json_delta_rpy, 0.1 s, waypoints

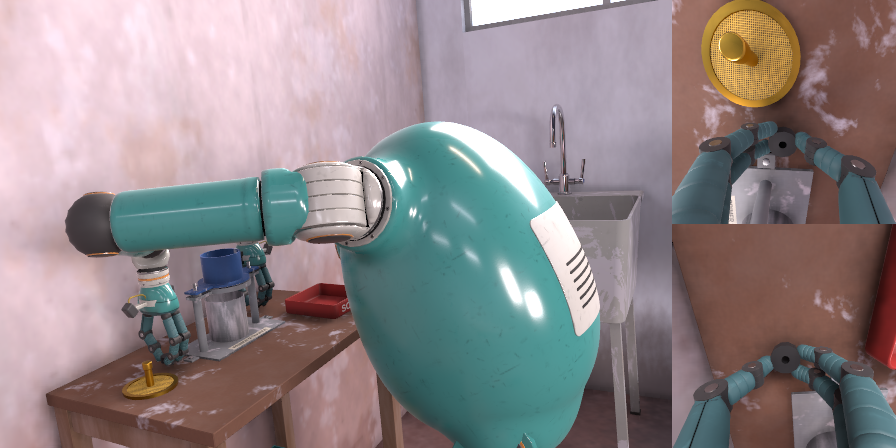R 581 -168 26, 1 2 -100, -100 -1 -1, 20, tips 0 -19 145, 12 21 147, -12 15 146. L 524 175 27, -1 1 -100, 100 3 -1, 20, tips 0 19 145, 12 -15 145, -12 -20 147. Base. Camera -396 939 454, 53 -83 -17, -85 -52 -10

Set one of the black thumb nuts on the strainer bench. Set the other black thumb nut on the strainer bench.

{"right": {"position": {"x": -0.1, "y": 0.0, "z": -7.4}, "rotation": {"roll": 0.0, "pitch": -0.1, "yaw": 0.0}, "grip": 0.04, "thumb": {"thumb_x": 0.0, "thumb_y": 9.2, "thumb_z": -3.1}, "index": {"index_x": 0.0, "index_y": -13.7, "index_z": -5.1}, "middle": {"middle_x": 0.0, "middle_y": -2.5, "middle_z": -0.9}}, "left": {"position": {"x": 0.1, "y": 0.1, "z": -6.9}, "rotation": {"roll": 0.0, "pitch": -0.2, "yaw": 0.9}, "grip": 0.03, "thumb": {"thumb_x": 0.0, "thumb_y": -14.7, "thumb_z": -5.4}, "index": {"index_x": 0.0, "index_y": 5.5, "index_z": -2.1}, "middle": {"middle_x": 0.0, "middle_y": 16.5, "middle_z": -6.1}}, "base": {"forward": 0.2, "left": -0.4, "turn_left": 0.0}}
